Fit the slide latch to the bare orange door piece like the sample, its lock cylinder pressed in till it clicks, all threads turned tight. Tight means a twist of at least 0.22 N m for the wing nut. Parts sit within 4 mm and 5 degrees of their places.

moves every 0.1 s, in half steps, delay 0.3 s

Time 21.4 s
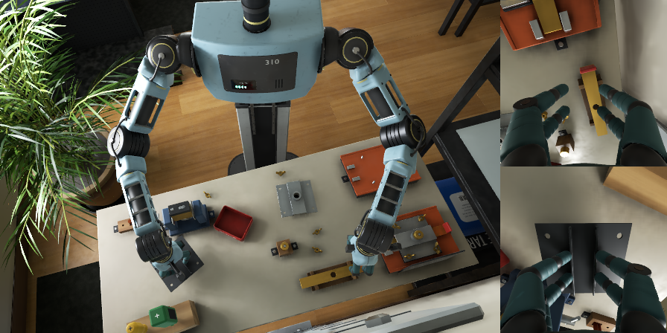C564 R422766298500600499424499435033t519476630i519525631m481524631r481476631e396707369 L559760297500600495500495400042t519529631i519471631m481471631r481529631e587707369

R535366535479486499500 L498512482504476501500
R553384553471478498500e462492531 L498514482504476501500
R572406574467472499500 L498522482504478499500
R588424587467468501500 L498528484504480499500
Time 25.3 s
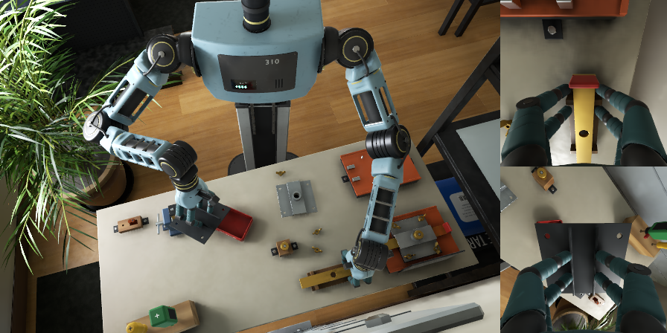C564 R448724322504596472449478417033t519476630i519525631m481524631r481475631e383698374 L560777292500600500524500403033t519524631i519475631m481475631r481525631e577710364

Lt500495499i500508498m500507498r500493498
Lt500490497i500516495m500515495r500485495
Lt500486494i500521492m500520492r500480492
L498500499t500487495
L496480499498500500500
L492456502496504501500
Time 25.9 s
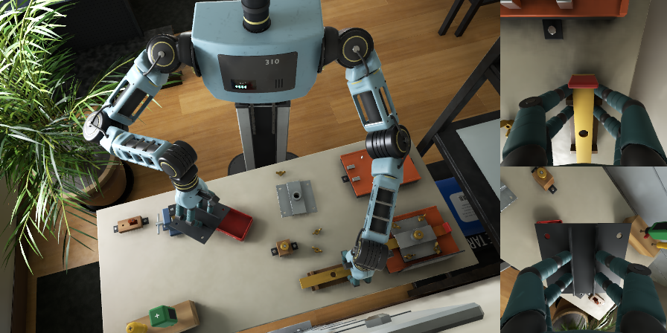C564 R448724322504596472449478417033t519476630i519525631m481524631r481476631e383698374 L560777292500600500524500403026t519521631i519478631m481479631r481521631e577710364

L479436509490516500500
L466426520484526502500
L453428527478536501500
L448436533476540501500
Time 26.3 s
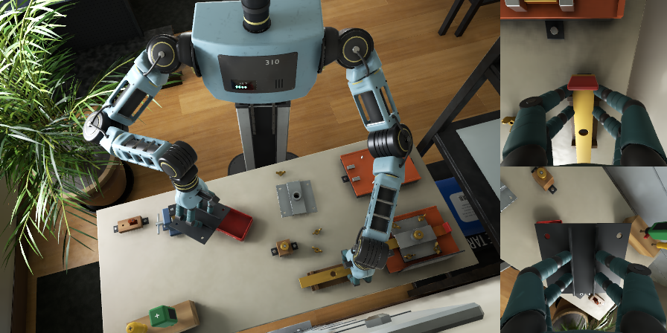C564 R448724322504596472449478417033t519476630i519525631m481524631r481476631e383698374 L559773293500600499523499403024t519520630i519479631m481480631r481520631e578710365

L444446533476544501500
L443454536477544499500
L441458536479546497500
L441460536483546496500e528498533
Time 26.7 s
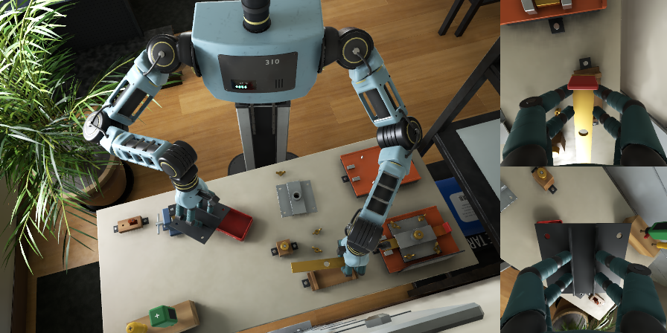C564 R448724322504596472449478417033t519476630i519525631m481524631r481476631e383697374 L553762297499599487505487401024t519520630i519479631m481480631r481520631e585709370

L439462537485546495500
L439464537488548494500
L439466537490548492500
L438468535492548492500
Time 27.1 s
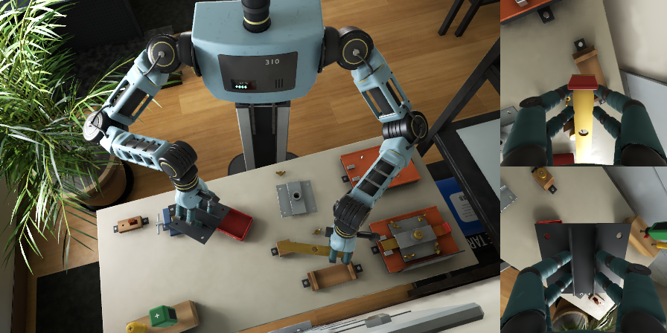C564 R448724322504596472449478417033t519476630i519525631m481524631r481476631e383697374 L544755302497597476481476405024t519520630i519479631m481480631r481520631e590709374

L440472534494546491500
L446474531496542491500
L454480525496534493500
L467486518499524494500
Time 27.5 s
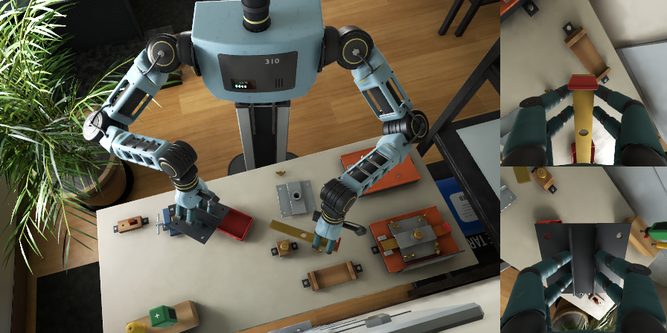C564 R448724322504596472449478417033t519476630i519525631m481524631r481476631e383697374 L536750307495596472459472413024t519520630i519479631m481480631r481520631e590709375

L479492509500514498500
hold
hold
hold
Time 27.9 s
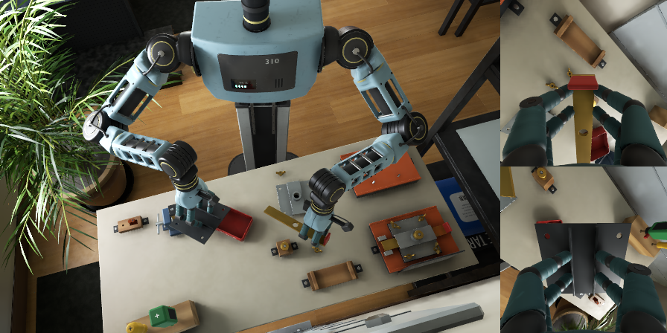C564 R448724322504596472449478417033t519476630i519525631m481524631r481476631e383697374 L528746312494595470440472425024t519520630i519479631m481480631r481520631e589708373

hold
B500500505
B499501515
B498503526
B498504537
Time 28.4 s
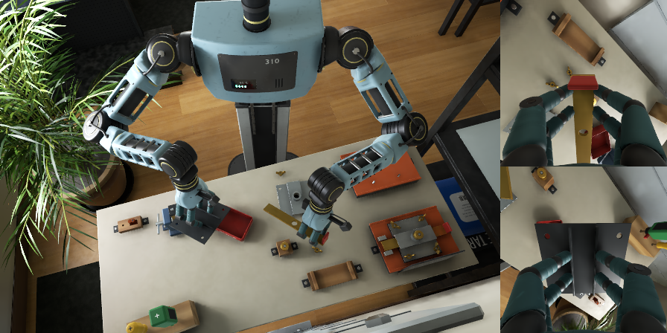C564 R448724322504596472449478417033t519476630i519525631m481524631r481476631e383697374 L528746312493595471439473426024t519520630i519479631m481480631r481520631e589708372

B498504546
B497505555
B496506563
B496507570
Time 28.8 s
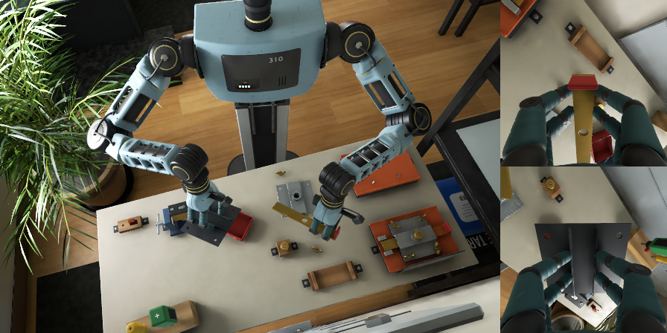C564 R456724320506596473455478413033t519476630i519525631m481524631r481476631e388697368 L536746316495595470444473422024t519520630i519479631m481480631r481520631e594708380

B495507576
B495507580
B495507583
B495508584
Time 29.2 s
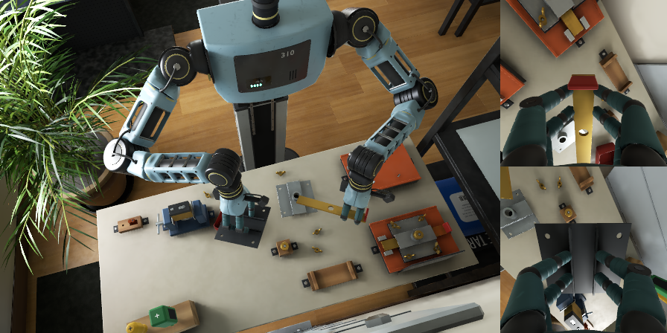C564 R482724317511596475473478406033t519476630i519525631m481524631r481476631e402697352 L561746329501595470461473412024t519520630i519479631m481480631r481520631e603708400

B495508583
B495508581
B495507578
B495507574
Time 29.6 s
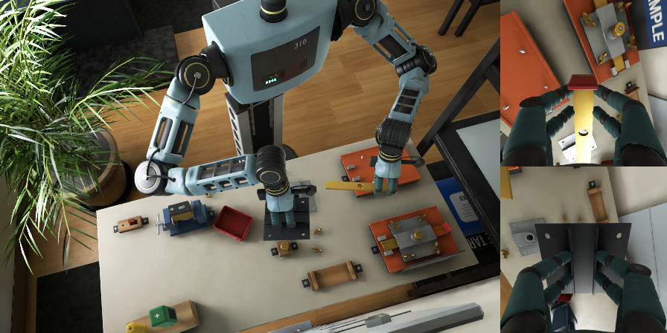C564 R511724320517596478496478402033t519476630i519525631m481524631r481476631e426697336 L586746351508595471483473405024t519520630i519479631m481480631r481520631e609708429

B496506568
B497505561
B497505552
B497504543
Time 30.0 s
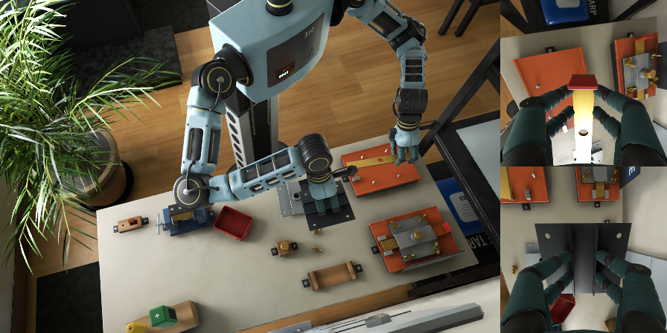C564 R538724330521596482518478404033t519476630i519525631m481524631r481476631e451697325 L603746376514595473505472404024t519520630i519479631m481480631r481520631e609708458

B498503532
B499502522
B500501511
hold
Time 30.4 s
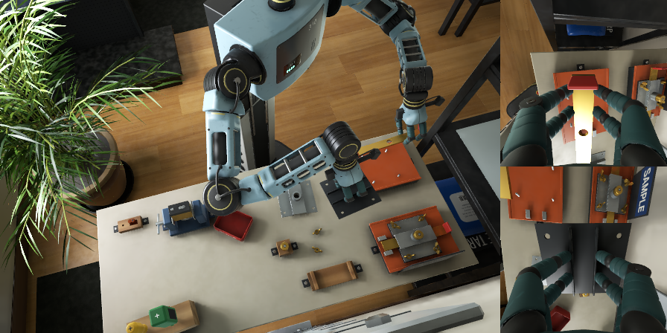C564 R552724338524596485531478407033t519476630i519525631m481524631r481476631e470697322 L611746392518595476517473405024t519520630i519479631m481480631r481520631e605708478

hold
hold
hold
hold
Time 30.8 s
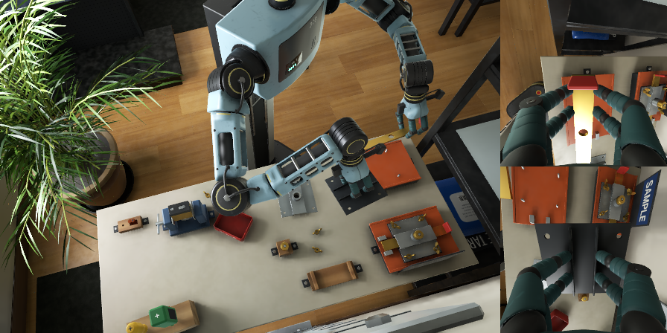C564 R556724341524596486534478409033t519476630i519525631m481524631r481476631e475697321 L613746397519595476521473406024t519520630i519479631m481480631r481520631e604708483

R510506508 L503496520501500498500
R521516518501502498500 L504492546
R534526533 L508486580505498495500
R548534546503504495500 L513484608505498495500
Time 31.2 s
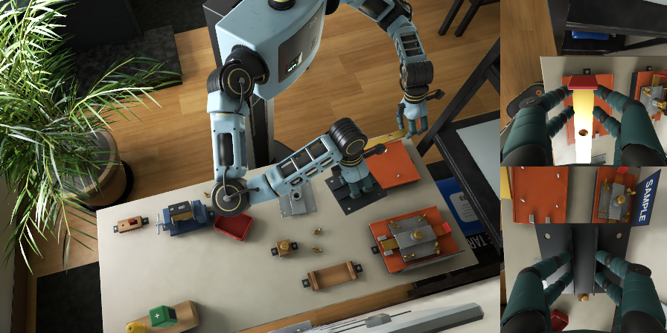C564 R556724341524596486534478409033t519476630i519525631m481524631r481476631e475697321 L613746397519595476521473406024t519520630i519479631m481480631r481520631e604708483

R557542559503504495500 L519482627507498494500
R564548563505506497500 L525484636508498492500
R566552565506506499500 L535488636511498493500
R566554565507506503500 L545492633511498493500
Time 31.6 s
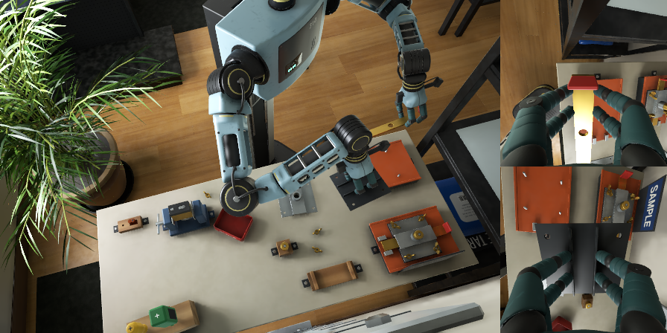C564 R562728346525596487533479408033t519476630i519525631m481524631r481476631e480700323 L615744410522595478521473406024t519520630i519479631m481480631r481520631e604705492

R566558565507506504500e590518543 L558498628511498493500
R566560563508506508500e592510544 L569504622511498493500
R565564561509506514500 L578510615513498495500
R563566559510506518500 L587514609513498495500
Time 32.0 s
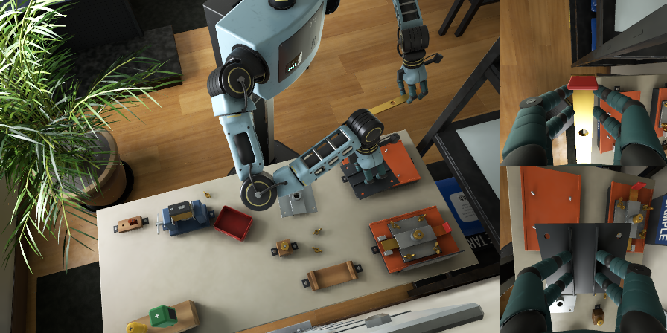C564 R572736357525596489530481406033t519476630i519525631m481524631r481476631e490705328 L620742432526595483521477405024t519520630i519479631m481480631r481520631e602690512

R563568559511504522500 L598520603514498497500
R562570557509504522500 L606524595512498497500
R558572554509504522500 L614530585511496495500
R552576549509506522500 L618534575511496495500
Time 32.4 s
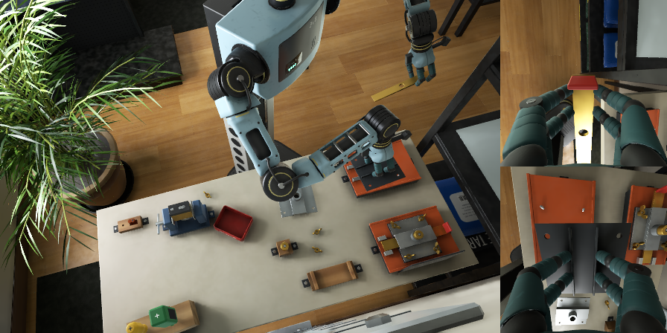C564 R582746366517598493528488405033t519476630i519525631m481524631r481476631e503706334 L632744450530595489521482404024t519520630i519479631m481480631r481520631e598669523

R542572540508504517500 L613538564509498496500
R529566528505504513500 L605536554510498498500
R516554515 L583530540
R505542505 L562522527506498499500
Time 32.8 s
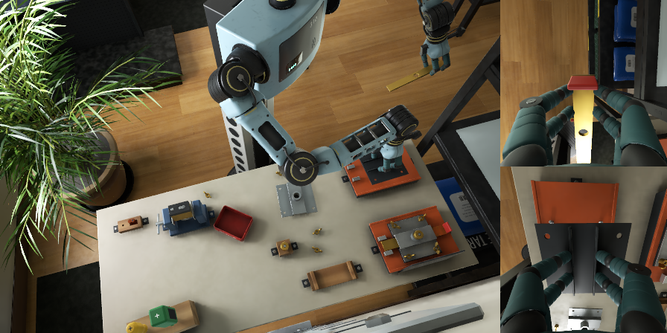C564 R591757375504600497526496404033t519476630i519525631m481524631r481476631e516707345 L650749464531595494523487403024t519520630i519479631m481480631r481520631e597664524

R502526500502500500500 L534514513
Lt500489497i500519493m500520492
R500504498
hold
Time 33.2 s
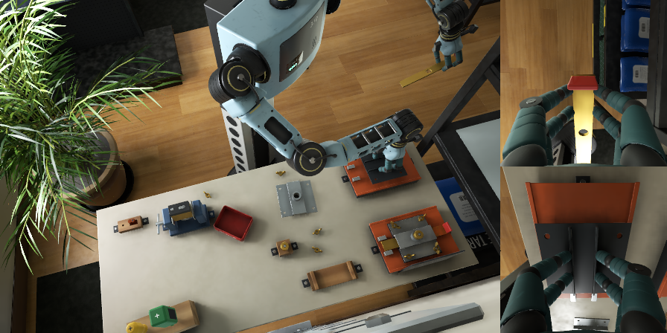C564 R594766378499600499525499403033t519476630i519525631m481524631r481476631e521707351 L663753472532595498523490403024t519520630i519479631m481480631r481520631e598671523

L501502496
hold
hold
hold
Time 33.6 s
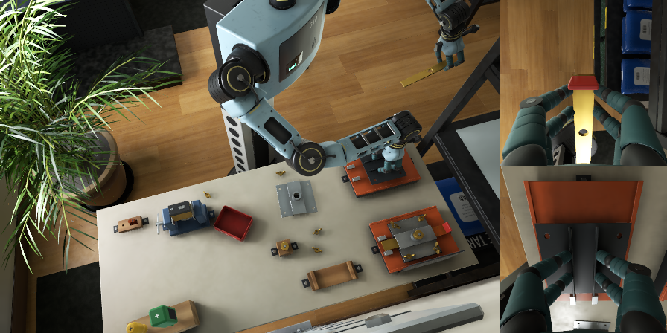C564 R593767379500600499525499403033t519476630i519525631m481524631r481476631e521708352 L664753472533595499523491403025t519520631i519479631m481480631r481520631e598673523

L499500494
R497498497
hold
L499500494
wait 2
R500502498
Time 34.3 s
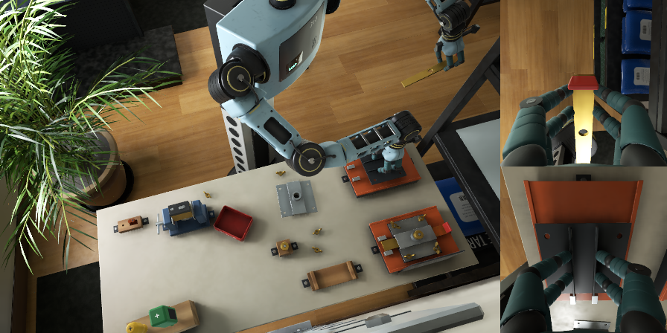C564 R593766378500600499525499403033t519476630i519525631m481524631r481476631e521708352 L664754472533594499523491403025t519520631i519479631m481480631r481520631e598673522

R500504498
R500508498
R499508496
R499510496
R499512496
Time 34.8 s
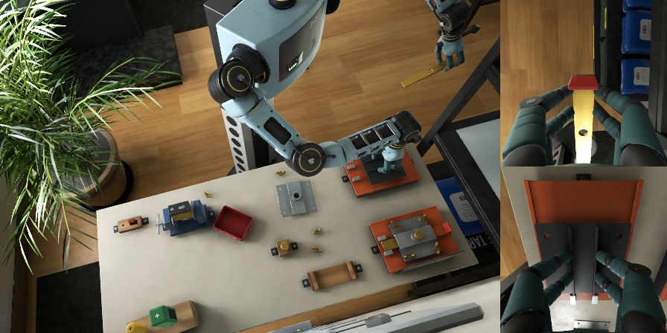C564 R593767379500600499525499403033t519476630i519525631m481524631r481476631e521708352 L664754472533594499523491403025t519520631i519479631m481480631r481520631e598673522

R499514496
R500514498
R500514498e506508519
R500514498
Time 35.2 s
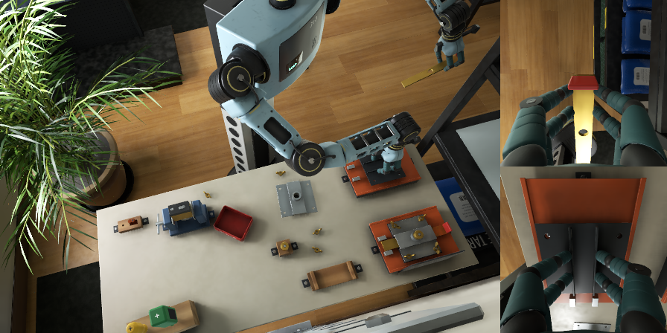C564 R593768378500600499525499403033t519476630i519525631m481524631r481476631e521708352 L664754472533594499523491403025t519520631i519479631m481480631r481520631e598673522

R500514498
R499514496
R499512496
hold
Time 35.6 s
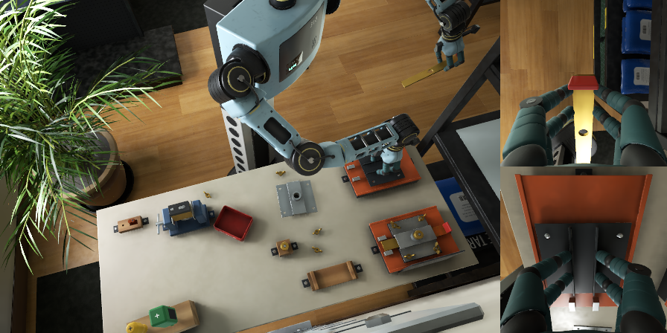C564 R593770378500600499525499403033t519476630i519525631m481524631r481476631e520709353 L664754472533594499523491403025t519520631i519479631m481480631r481520631e598673522

hold
hold
R500506498t500504499i500493498m500492498r500508498 L482498484
R499502496t500499500i500499500m500499500r500499500 L462494470
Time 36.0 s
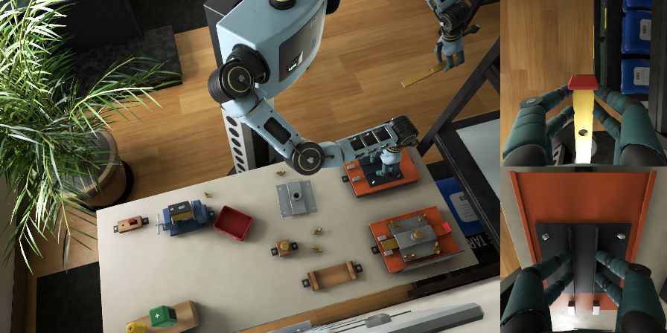C564 R593772378500600499525499403033t519476630i519525631m481524631r481476631e520710354 L664753472533594499523491403025t519520631i519479631m481480631r481520631e598673522

R494482493500502498500t500498500i500502500m500502500r500498500 L433488452499500502500
R486460485497506497500t500496500i500504500m500504500r500496500 L413484436
R467442464495516489500t500491500i500509500m500510500r500491500 L399484425497502505500
R446436445492526481500m500509500 L392484416
R428442428490534474500 L393486408496502507500
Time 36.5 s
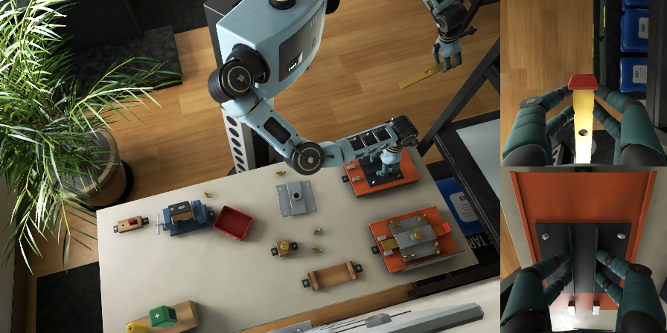C564 R593772378500600499525499403035t519474630i519526631m481526631r481474631e520710353 L660753469533594499523490403025t519520631i519479631m481480631r481520631e598672523

R418450418489538472500e396514432 L397490401494502508500
R412458413492542473500e388512440 L405494392492502508500
R409464410494544475500e385506446 L414500386492502508500
R406468405495546479500e386496450 L422504383492502508500
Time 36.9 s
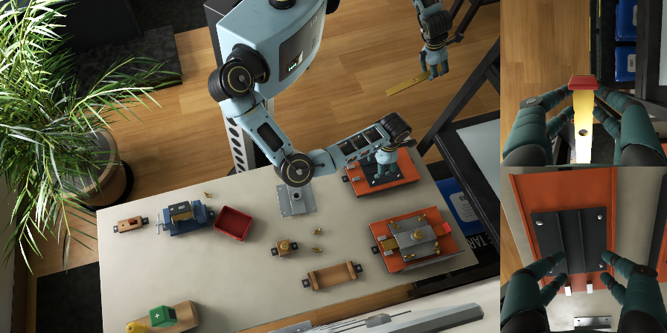C564 R587762372508600495514494401051t519466630i519534631m481534631r481466631e511710343 L644750458532595497523489403025t519520631i519479631m481480631r481520631e598673523

R403472399496548482500e385490457 L429508379490502509500
R400478396497550488500 L434512376490502510500
R400482394499550494500 L439514370493502512500
R400486394501550498500 L449518368495500515500
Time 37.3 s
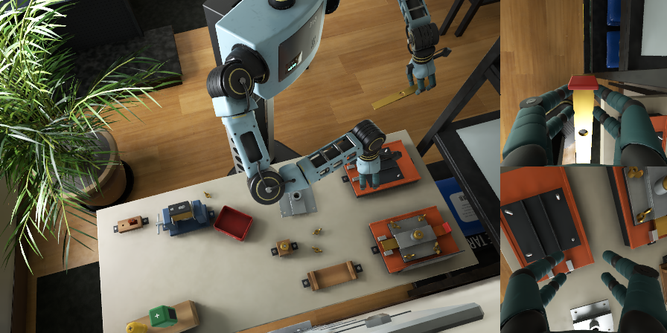C564 R574755359521597488490489401053t519465630i519534631m481535631r481465631e492711333 L630749441528596493522486404025t519520631i519479631m481480631r481520631e600687516

R400490394501550498500 L459522366500500518500
R400496394501550498500 L469526364503500522500
R398500394503550497500 L476532362508502525500
R398506394505550497500 L485536362511502528500
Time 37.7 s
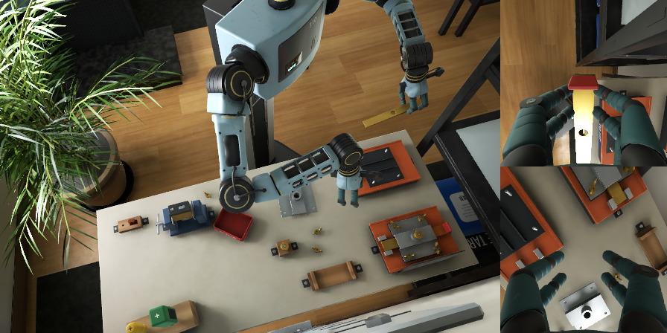C564 R558751343522596481464490407053t519465630i519534631m481535631r481465631e474707327 L621751422523597489523483404025t519520631i519479631m481480631r481520631e602703501

R398512394505550497500 L489542365513502528500
R402516397507548496500 L493550381512500526500
R411518406505544495500 L496558400511500522500
R429516424505536497500 L499556434
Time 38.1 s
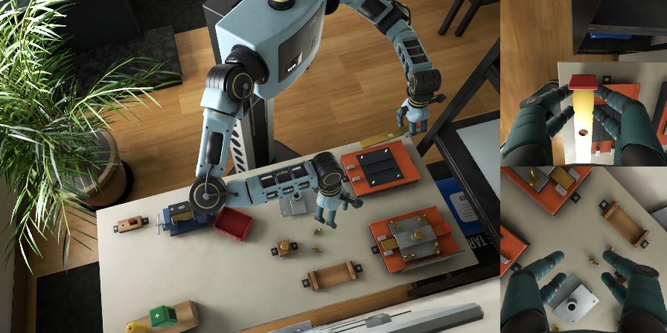C564 R543751327519596477441493420053t519465630i519534631m481535631r481465631e457698324 L616756402510599492524490404025t519520631i519479631m481480631r481520631e602711478

R448512444503526497500 L500550463502500508500
R470508466 L503534485
hold
R494504491
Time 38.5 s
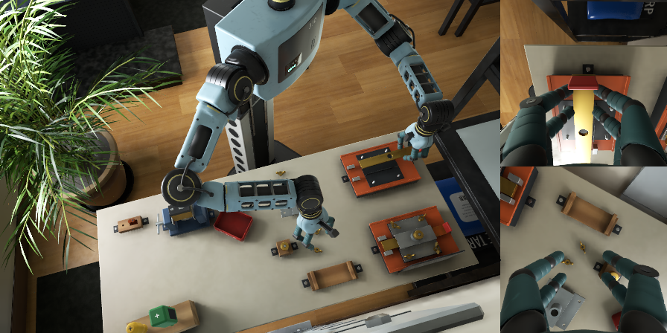C564 R528753312516596476423497436053t519465630i519535631m481535631r481465631e445686324 L615764385498600499525500403025t519520631i519479631m481480631r481520631e600711458

R497504495500502500500 L501504496
R499504496
hold
hold
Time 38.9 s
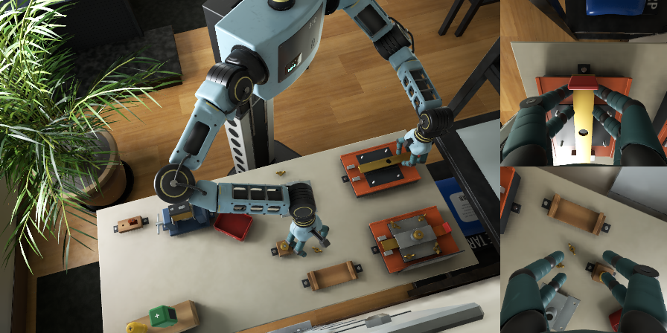C564 R525753308515596476419498441053t519465630i519535631m481535631r481465631e443683324 L615768384497600499525500403025t519520631i519479631m481480631r481520631e599711456

hold
hold
L501502498
L502502500
hold
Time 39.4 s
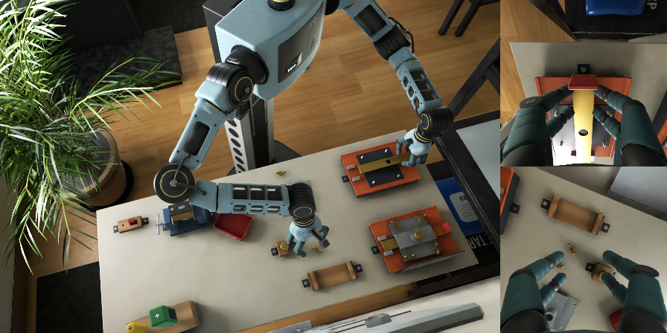C564 R524753308515596476419498442053t519465630i519535631m481535631r481465631e443683324 L615768384497600499525500403025t519520631i519479631m481480631r481520631e599711456

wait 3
L501504496
L501506496502500500500
L501510496
L501510496503502497500
L503512495
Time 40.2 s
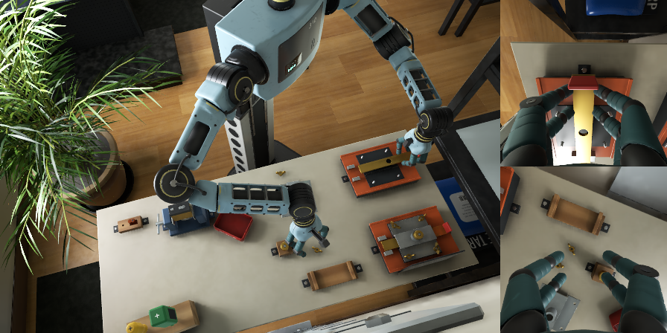C564 R525753308515596476419498442053t519465630i519535631m481535631r481465631e443683324 L615768384497600499525500403025t519520631i519479631m481480631r481520631e599711456

L501512496
L501514496
L501514496
L501514496
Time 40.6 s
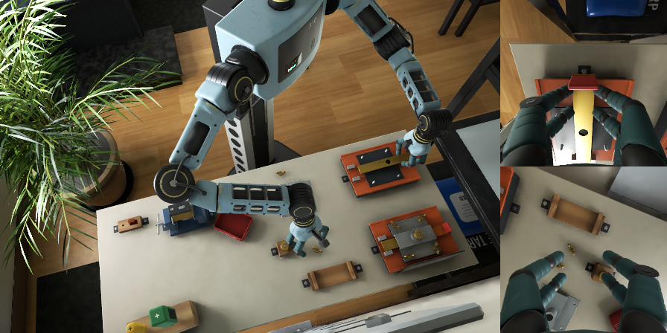C564 R524753308515596476419498442053t519465630i519535631m481535631r481465631e443683324 L615769384498600500524501403025t519520631i519479631m481480631r481520631e598711456

L501512496
L499510496
hold
hold
